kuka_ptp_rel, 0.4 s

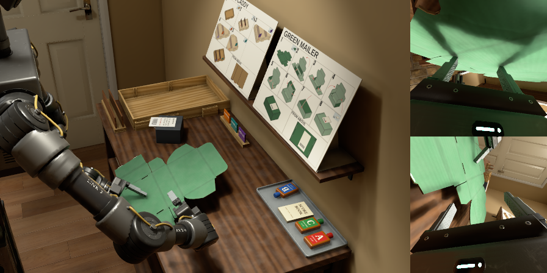R joints 38 34 -68 64 -41 44 81, 488 -128 887, 1 97 -24, -42 22 88, 110. L joints 12 24 -92 90 44 -18 9, 377 32 799, 75 -51 -42, 64 71 30, 90. Torso joints 885. Base. Camera 131 -1293 1969, 30 78 -55, 93 -36 0

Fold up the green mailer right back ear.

R: PTP_REL {A1 -0.49, A2 -7.46, A3 0.29, A4 -3.80, A5 1.69, A6 -2.53, A7 0.16}
L: PTP_REL {A1 -0.02, A2 -0.04, A3 0.00, A4 -0.01, A5 0.03, A6 -0.03, A7 -0.07}
